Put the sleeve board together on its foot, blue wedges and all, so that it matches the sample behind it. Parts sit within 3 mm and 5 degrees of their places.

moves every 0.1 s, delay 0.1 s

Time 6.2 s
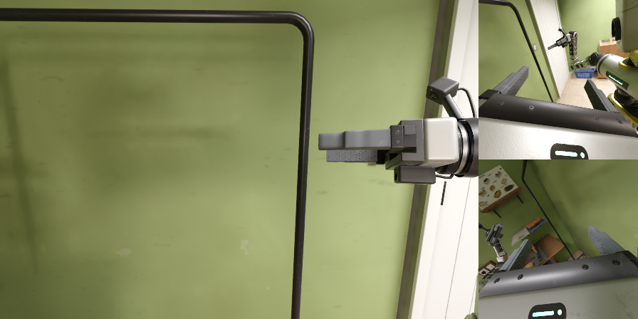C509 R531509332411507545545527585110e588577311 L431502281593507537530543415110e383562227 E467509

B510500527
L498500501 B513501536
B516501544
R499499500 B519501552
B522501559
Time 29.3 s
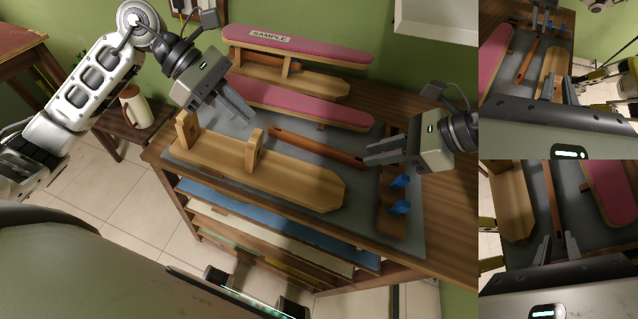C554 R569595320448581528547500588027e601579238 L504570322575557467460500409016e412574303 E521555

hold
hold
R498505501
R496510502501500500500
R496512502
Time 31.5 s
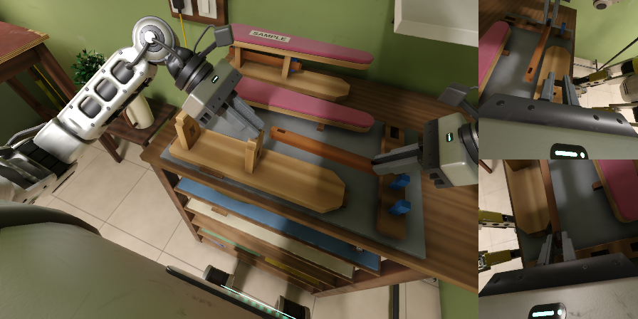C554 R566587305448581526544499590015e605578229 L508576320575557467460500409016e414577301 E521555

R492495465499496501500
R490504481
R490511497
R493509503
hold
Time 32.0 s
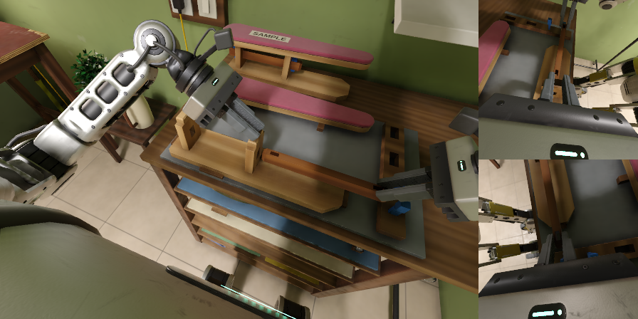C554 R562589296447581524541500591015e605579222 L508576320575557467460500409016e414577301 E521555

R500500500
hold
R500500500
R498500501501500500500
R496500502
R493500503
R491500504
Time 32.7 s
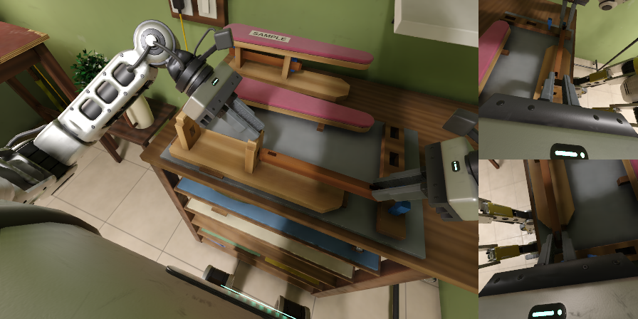C554 R560589297447581524541499591015e605580223 L508576320575557467460500409016e414577301 E521555

R488500505
R484500507
R476500511
R468500514
R465499516e481508527
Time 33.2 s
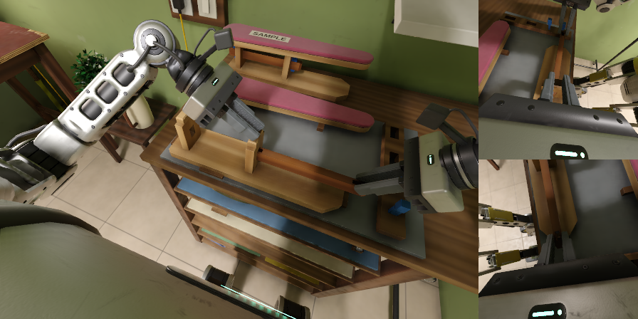C554 R551590301447581524541499591015e600582231 L508576320575557467460500409016e414577301 E521555

R465499516e479508527
R465500515e480506526
R465500515e480504525
R467499514e480502523
R471499513e481501520
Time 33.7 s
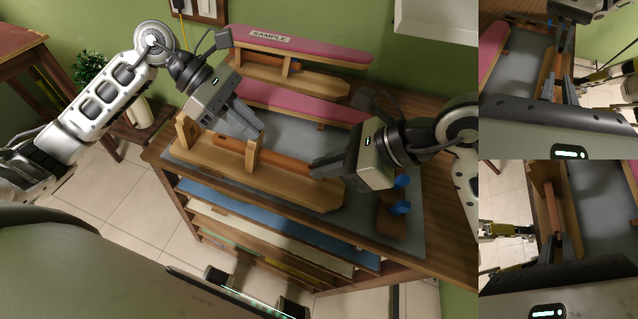C554 R532589310447581524541499591015e589585245 L508576320575557467460500409016e414577301 E521555

R478500510
R485500507
R490500504 L500502500
R492500503
R495500502
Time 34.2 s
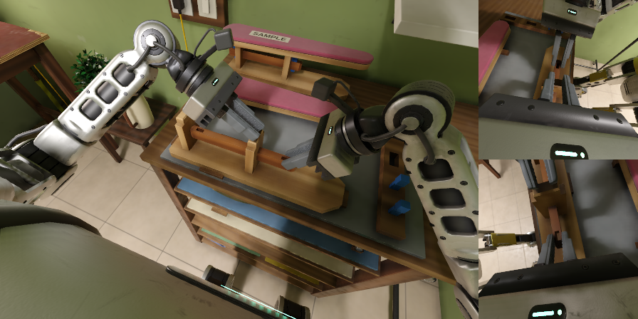C554 R522590314447581524541499591015e584585251 L508576320575557467460500409016e414577301 E521555

hold
hold
hold
R500500500500499500512
hold
hold
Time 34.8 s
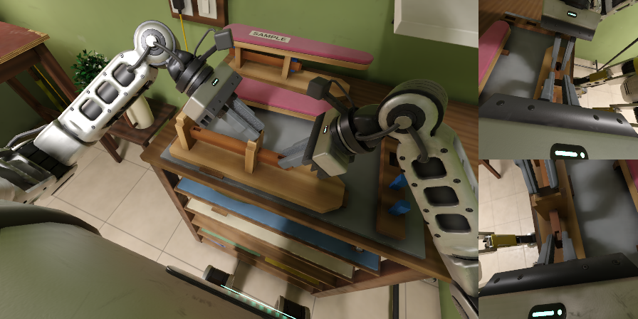C554 R521590314447581524540499592027e584585251 L508576320575557467460500409016e414577301 E521555

hold
R510500496
R527500489
R533504491
R524511504
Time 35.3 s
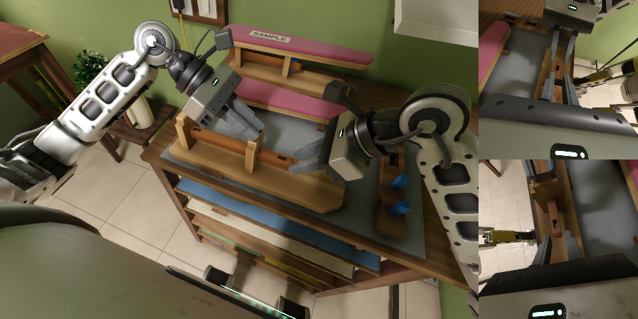C554 R530590311447581524540499592027e590585246 L508576320575557467460500409016e414577301 E521555

R506512514
R490507514e488503510
R479502512
R474500512
R477500510
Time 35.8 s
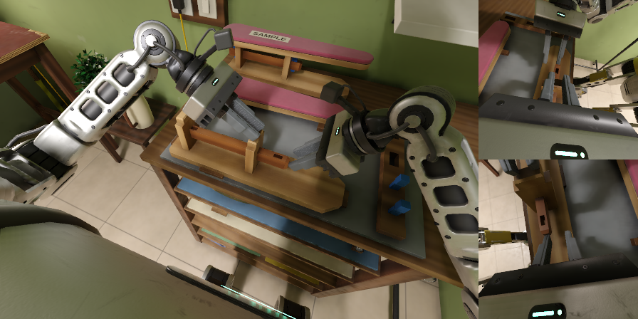C554 R525593318446581524540499592027e585585251 L508576320575557467460500409016e414577301 E521555

R484500507
R492500503
R497500501
hold
hold
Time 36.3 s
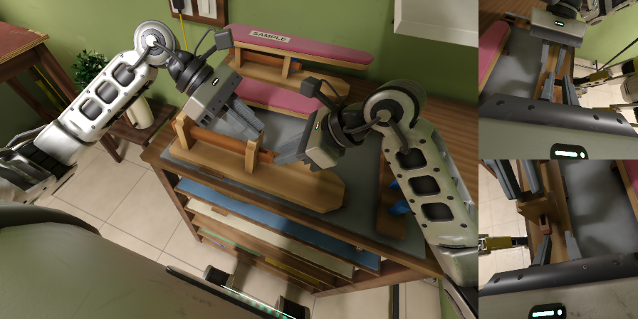C554 R520593320447581524540499592027e582585253 L508576320575557467460500409016e414577301 E521555

hold
R510498498501500502500 L499496500
R522495495502500504503 L501491500500500501506
R535492492502500505500 L510491496501500501500
R544490491503500507500e523500473 L521495491501500501514
R549490490503500508500e523500469 L533496486501500502500
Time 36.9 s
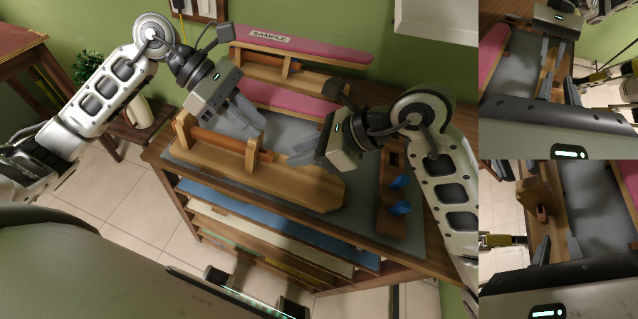C554 R531591317442577526540499592030e590585244 L511573319575558467460500409034e418577304 E521555

R550489489503500508505e522497469 L543496481501500504500
R550488489504500508500e521495471 L548498479502500504500
R550489489504500508500e518494473 L548501479502500503500
R550490488503500508500e516493476 L548506480501500502500
R550492488503500507500e514492479 L547511480
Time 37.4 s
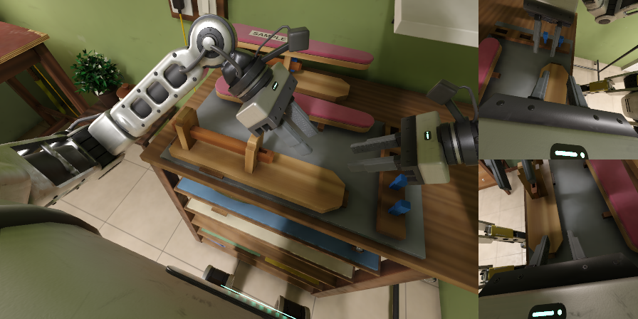C554 R559585311431565532541499591035e601583229 L535573308571563468459500409036e440578311 E521555

R550496486502499505500e513492481 L546517480500500501500
R549501484501499504500e511492482 L544521481
R548507482501500503500e510492482 L543524482
R545511482e509493483 L541524482
R535510485e507494488 L532520486
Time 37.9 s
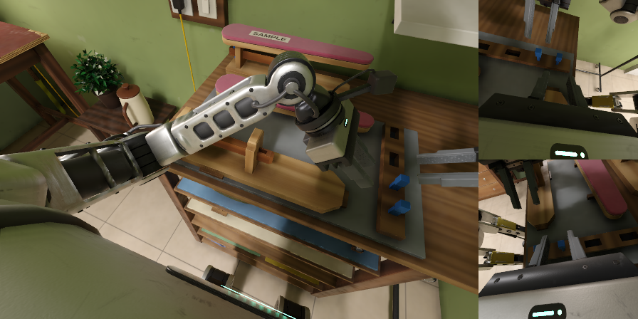C554 R585585302425558533540499592035e607578219 L559583298570564468459499409036e459582307 E521555

R524507490 L521514491
R512504495 L510507496
hold
L500501500
hold
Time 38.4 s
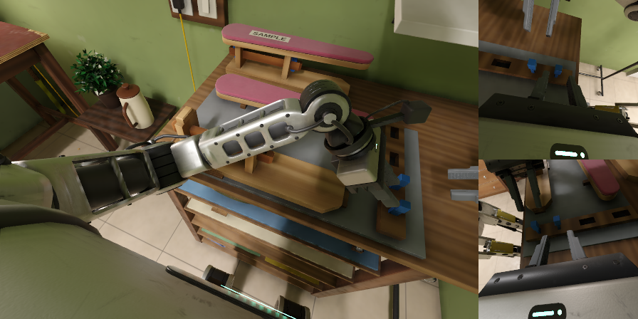C554 R594587298425558533540499592035e608577217 L567588294570564468459500409036e464583305 E521555

hold
hold
L504504498
L508508497
L511510495
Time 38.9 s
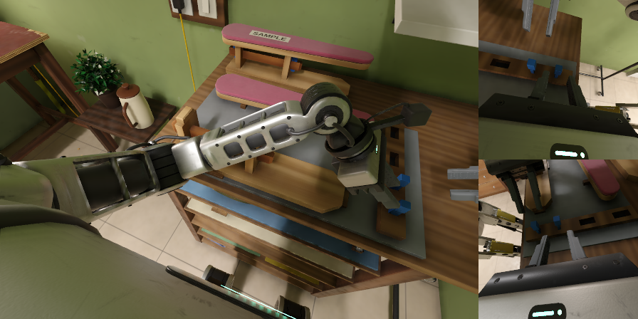C554 R594587299426558533540499592035e608577217 L569590293570564468459500409036e465583304 E521555

L512510495
L511510495
L509508496
L505505498
hold
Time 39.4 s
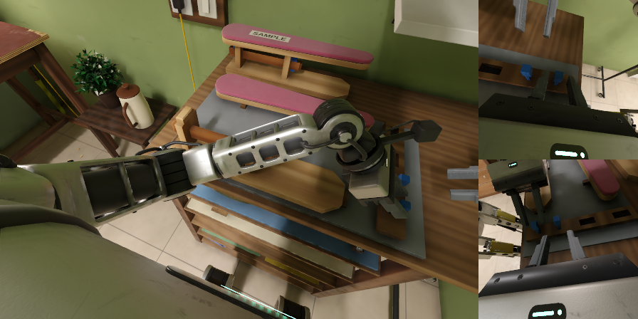C554 R594587299426558533540499592035e608577217 L574594291570564468459500409036e468584302 E521555

hold
L500500500500499500472
hold
hold
hold
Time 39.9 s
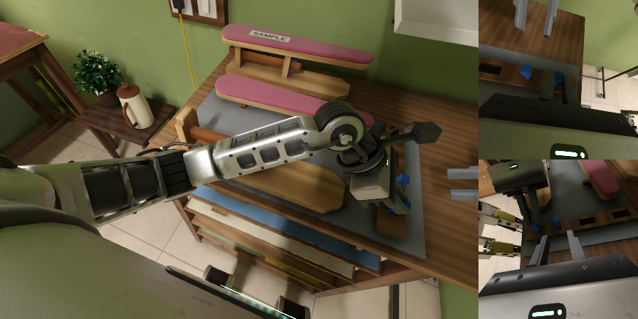C554 R594587299426558533540499592035e608577217 L574595291570564469460500408015e468584302 E521555

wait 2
L500490500
R499500500 L499479500
R494502502 L495471502
R488506505 L487471506
R484509507 L472478512e483497509
R483510508 L462475516e475497511
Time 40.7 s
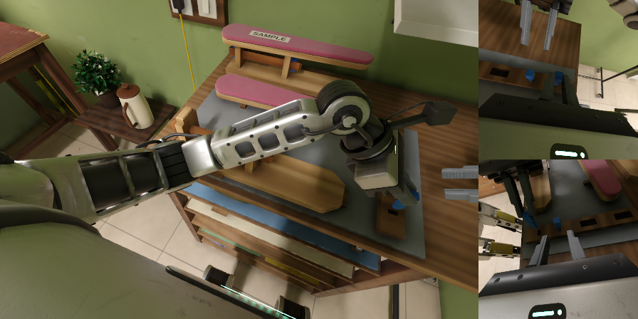C554 R591589300426558533540499592035e606579217 L570584293570564469460500408015e466581306 E521555

R482509508 L456473518e470495513
R482510508 L455473519
R484509507 L455474519
R488507505 L455475519
R493504503 L453479520
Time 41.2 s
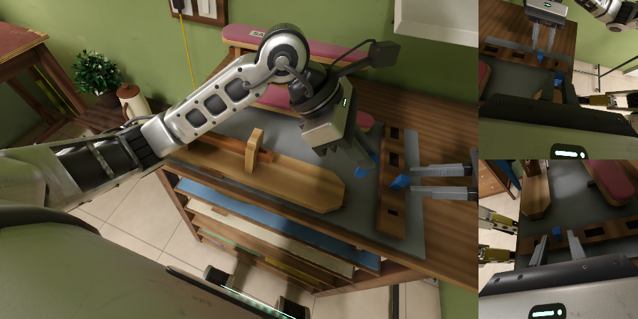C554 R582594304426558533540499592035e603582219 L547569303570564469460500408015e449577313 E521555

R497502501500500500472 L451484521
R499500500 L450490522e461495498
R500500500500500500473 L450495522e461497494
L449498522e459496491
L448500522e459494489
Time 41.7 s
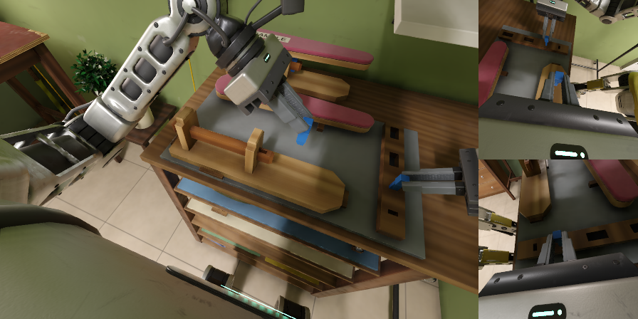C554 R580595305425558533540499592015e603582219 L520563315570564469460500408015e427573312 E521555

L448500523e461493487
R500498500 L448500523
R500489500 L449501523
R499479500 L449501522
R494477501 L448500522
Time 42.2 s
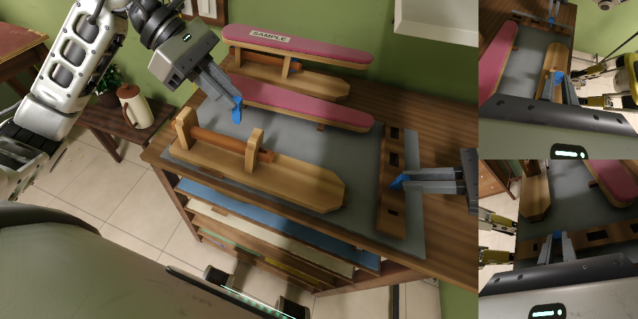C554 R580592304426558533540499592015e604581220 L492562327570564469460500408015e408569304 E521555

R487482502 L448500522e472483488
R473487505 L449501523e471477488
R460488507e489508511 L452502521e472472489
R453488509e487510515 L465507515e481481490
R452488509e488508517 L481515509
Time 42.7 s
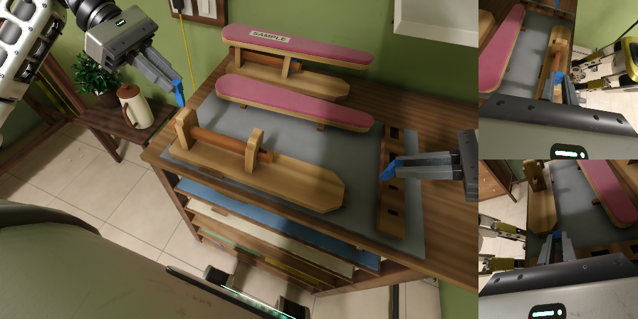C554 R567583307426558533540499592015e601583225 L466563338571564469460500408015e394558298 E521555

R453488509e488507518 L495520503
R453488508500500501500e486506521 L503521499
R452487508e484506523 L507521497
R452487508 L507519497
R452488509 L504512498
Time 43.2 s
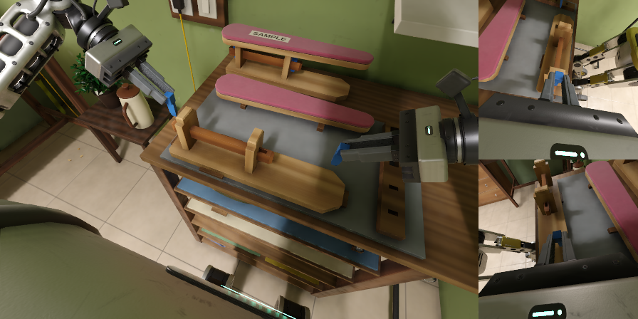C554 R540577312425558533540499592015e593586237 L465573339570564469460500408015e393561295 E521555

R452490509 L501504499501500500500
R454496510
R457501511e474505520
R466504509
R477505506
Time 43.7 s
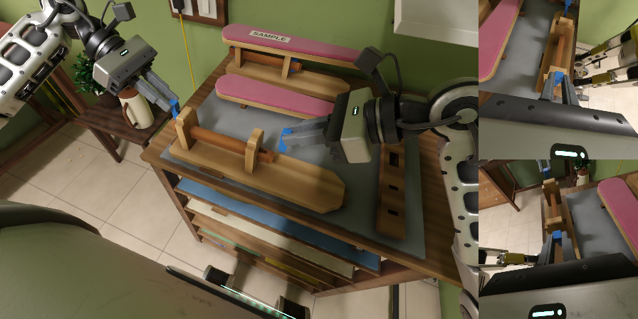C554 R516574317425558533540500592015e581588249 L465575339570564470460500408015e393561295 E521555

R489503503
R497501501
hold
hold
hold
R500503500 L502503500
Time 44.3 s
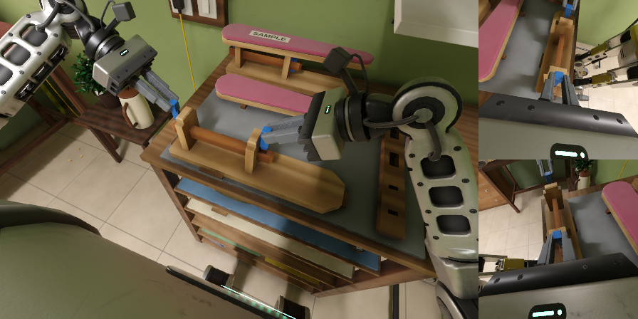C554 R512575319425558533540499592015e580588250 L465575339570564469460500408015e393561295 E521555

R499506501 L503506500
R499508501499500501500 L502508500
R500509500 L500509500
R500511500500501500500 L500511500
R500513500 L500513500
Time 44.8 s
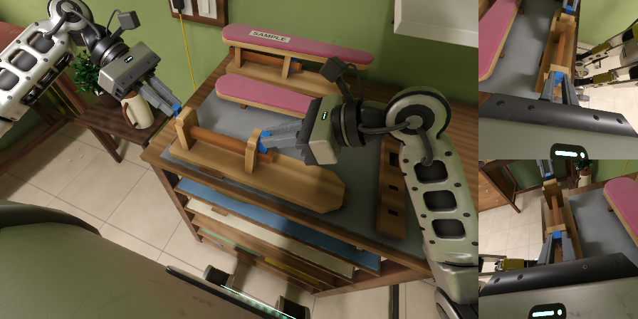C554 R511580319425557533541500591015e579589248 L466579339571564469460501408015e394563294 E521555

R500515500 L500517500
R500519500 L501521500
R500520500 L501522499
R500518500 L500519499499500502500
R500512500 L500515499
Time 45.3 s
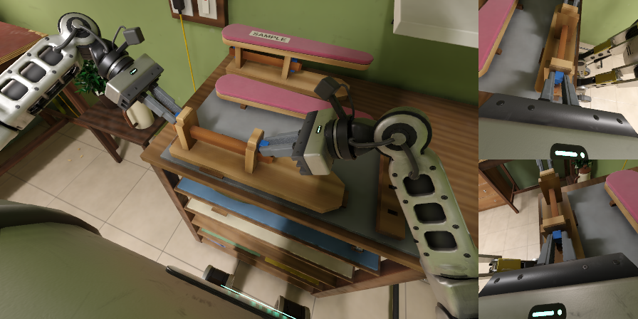C554 R511586319425556534541500591015e579592244 L466585339571563470460501408015e394565293 E521555

hold
R501504500 L500505500
R501502500 L500502500
R500501500
L500501499
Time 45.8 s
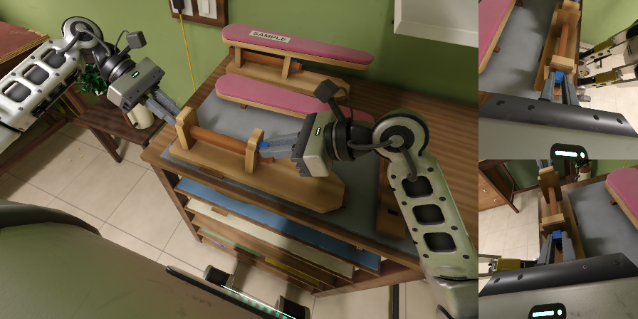C554 R511586319425557534541500591015e579591244 L466586339571564469460500408015e394565293 E521555

hold
hold
R501501500500500500521 L500501500500500500521
L500500500
R500499500 L500499500
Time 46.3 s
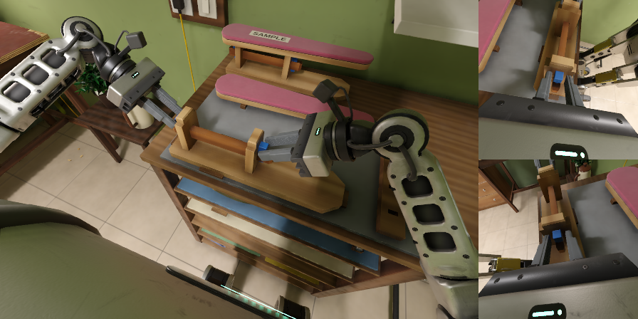C554 R511586319425557534541500591036e580591244 L466586338571564469460500408036e394565293 E521555

R501498499 L499497500
R508494496 L494491502
R517489492e509497496 L492484507
R529484485e517496490 L501478518
R538483479e524494482 L514478527
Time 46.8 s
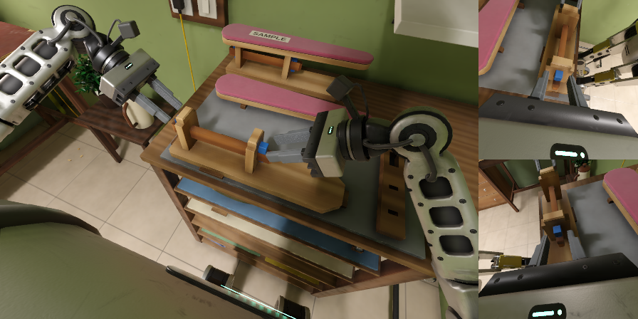C554 R519582315425557534541500591036e584590241 L465580342571564469460500408036e395563296 E521555

R543485474e527493475 L529484530
R544488472e527492470 L540493529500500501519
R544490471e525491468 L546503524
R544489470e523489466 L548508519501500500532
R543489470e521487465 L549512515
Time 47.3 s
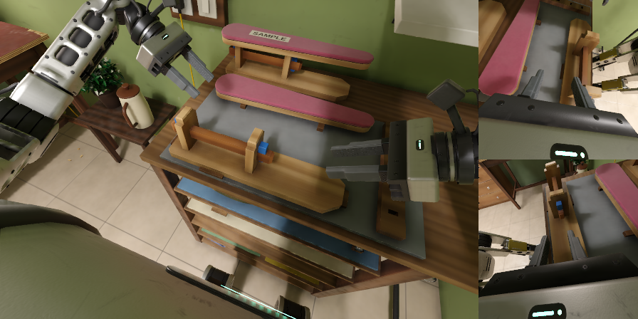C554 R542575300425557534541500591036e598586225 L485577356570564469459500409068e415565313 E521555

R543490471e519486465 L549513514500499500513
R544490471499499500500e515486467 L549513514500499500500
R542490472e511487470 L549513514501500500513
R533492478 L549513514
R522495485 L549513515500499499506
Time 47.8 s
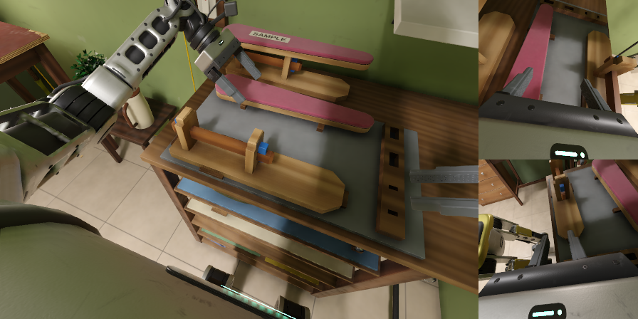C554 R564570285425557533541500591036e605580208 L512584363570565469459500409094e437564321 E521555

R511497493 L547514515
R504500498500500500500 L544515514
L534513513
L522511510
L510507505
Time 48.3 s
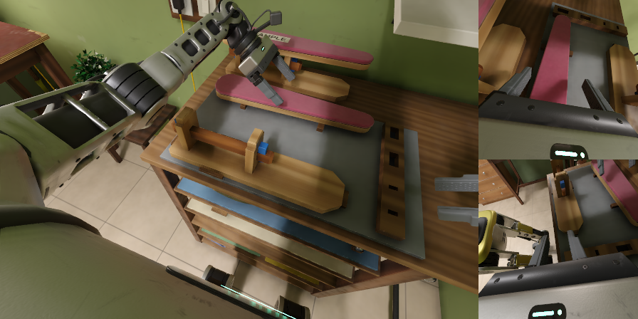C554 R567569283425557533541500591036e605579206 L532591370570564469460500409100e459557324 E521555

L503503502
hold
hold
L502507499
L504514498
L506518497500500501500
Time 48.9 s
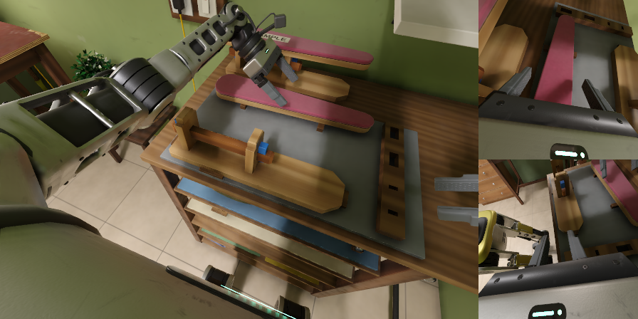C554 R567569283425557533540500591036e605579206 L534593370570564469460500408100e461557324 E521555

L506518497
L506517497
L505515498
L503509499
L502503499
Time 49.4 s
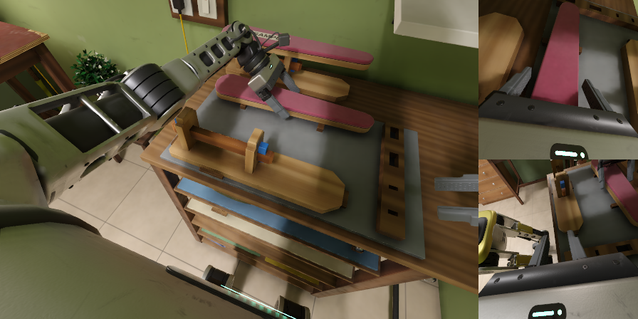C554 R567569283425557533540500591036e605579206 L537602369570565469460500408100e465558322 E521555

hold
L500501500
L500501500500500500465
L500500500
hold
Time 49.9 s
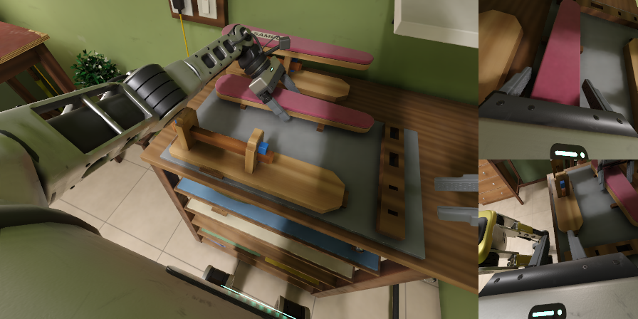C554 R567569283425557533540500591036e605579206 L537602369570565469460500408083e465558322 E521555

hold
hold
hold
L499491500
L499481498
L496471492
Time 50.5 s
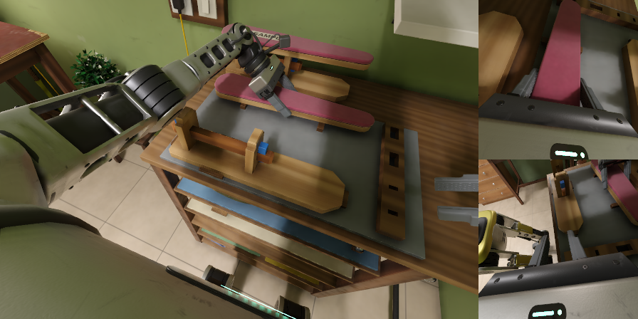C554 R567569283425557533540500591036e605579206 L537599368570565469460500408075e463559322 E521555

L490467485
L484467476e466519494
L481469468500501499500
L480470465
L479470464
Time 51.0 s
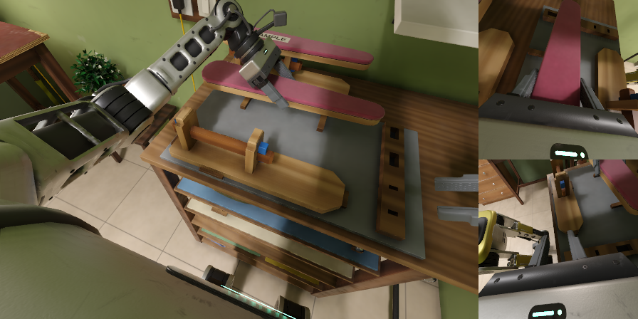C554 R567569283425557533540500591036e605579206 L528583355570565470460500408075e444568319 E521555

L479473463
L479477461
L479483458
L480490456
L481497456e473511482
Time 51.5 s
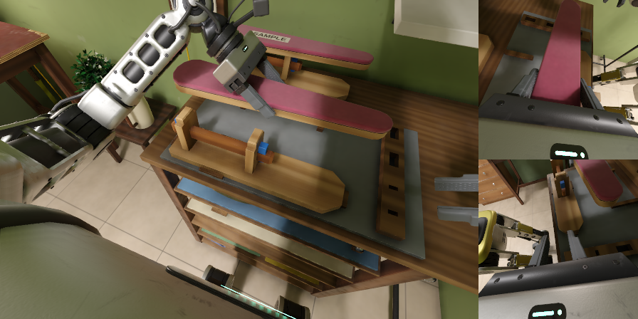C554 R567569283425557533540500591036e605579206 L517573333570565470460500408075e427572313 E521555

L482501459
L486504469
L491506480
L497505491
hold
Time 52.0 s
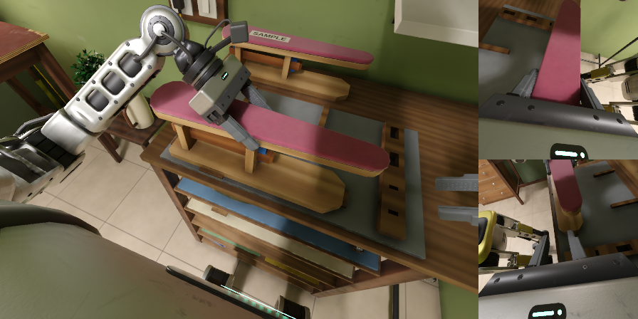C554 R567569283425557533540500591036e606579206 L510575319570564469460500408075e417575305 E521555

L500500500
hold
hold
L499501501
L499504501500500501500
L499506500
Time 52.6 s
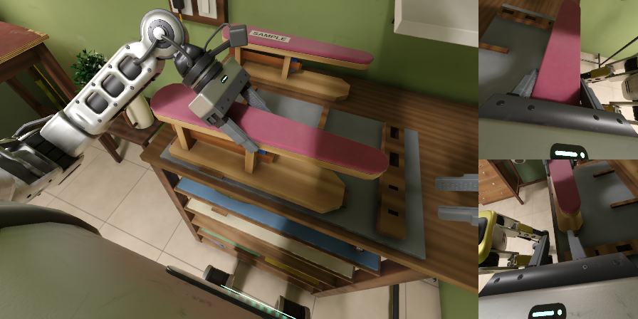C554 R567569283425557533540500591036e606579206 L510576319570565469460500409075e417575305 E521555

L500506500
L500507500
L500507500
L500507500
L500506500
